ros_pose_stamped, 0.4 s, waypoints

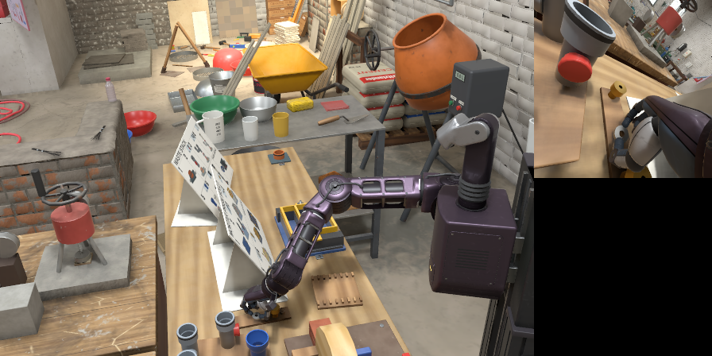R 571 68 16, 0 0 -100, 97 -26 0, 10, tips 14 23 91, 15 54 92, 6 37 53, -8 35 48, -18 34 44. Base. Camera 225 1069 1031, 24 -84 -48, -97 -25 -6
pose: {position: {x: 0.5709, y: 0.0683, z: 0.0164}, orientation: {x: 0.792, y: 0.610, z: 0.000, w: 0.001}}
gripper: {position: 0.0104}
thumb: {thumb_x: 0.0142, thumb_y: 0.0226, thumb_z: 0.0910}
index: {index_x: 0.0151, index_y: 0.0538, index_z: 0.0916}
middle: {middle_x: 0.0057, middle_y: 0.0373, middle_z: 0.0532}
ring: {ring_x: -0.0081, ring_y: 0.0345, ring_z: 0.0477}
little: {little_x: -0.0180, little_y: 0.0340, little_z: 0.0436}
base: {forward: 0.0000, left: 0.0000, turn_left: 0.000}

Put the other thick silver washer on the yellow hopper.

pose: {position: {x: 0.5480, y: 0.0811, z: 0.0644}, orientation: {x: 0.787, y: 0.617, z: 0.000, w: 0.000}}
gripper: {position: 0.0000}
thumb: {thumb_x: 0.0142, thumb_y: 0.0269, thumb_z: 0.0891}
index: {index_x: 0.0159, index_y: 0.0481, index_z: 0.0892}
middle: {middle_x: 0.0057, middle_y: 0.0374, middle_z: 0.0531}
ring: {ring_x: -0.0082, ring_y: 0.0347, ring_z: 0.0475}
little: {little_x: -0.0177, little_y: 0.0341, little_z: 0.0436}
base: {forward: 0.0000, left: 0.0001, turn_left: 0.000}
